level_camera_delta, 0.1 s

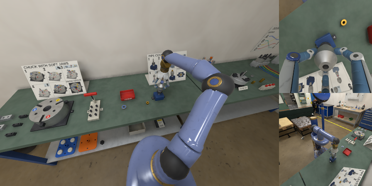R 174 519 560, 0 100 0, -70 0 71, 52, tips 0 -33 146, 29 18 146, -30 17 146. Base. Head -5 47. Camera 667, 0 73 68, 100 0 0

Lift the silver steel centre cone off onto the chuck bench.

R500469500501507500485t500518494i480488492m520488492
